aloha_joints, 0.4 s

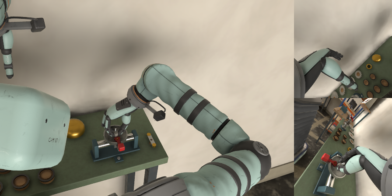R joints 30 66 -16 107 125 -90 -19, 434 -277 943, -1 3 -100, 23 97 2, 6, tips 13 31 104, 18 50 105, 4 50 105. L joints 141 39 -91 96 128 -95 114, 437 -49 1233, 0 0 -100, -100 0 0, 81, tips 13 10 103, 18 -89 104, 3 -90 105. Torso joints 255. Camera -179 -91 1668, 67 -29 -68, -34 -94 7
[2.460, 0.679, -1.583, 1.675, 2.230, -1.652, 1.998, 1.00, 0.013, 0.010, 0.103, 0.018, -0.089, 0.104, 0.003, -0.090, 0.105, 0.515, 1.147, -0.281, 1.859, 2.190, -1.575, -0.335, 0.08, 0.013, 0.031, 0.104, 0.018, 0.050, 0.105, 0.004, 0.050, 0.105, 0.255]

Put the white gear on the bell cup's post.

[2.460, 0.679, -1.583, 1.675, 2.230, -1.652, 1.998, 1.00, 0.013, 0.010, 0.103, 0.018, -0.089, 0.104, 0.003, -0.090, 0.105, 0.510, 1.143, -0.282, 1.859, 2.183, -1.571, -0.340, 0.00, 0.013, 0.039, 0.101, 0.017, 0.044, 0.103, 0.004, 0.046, 0.103, 0.255]
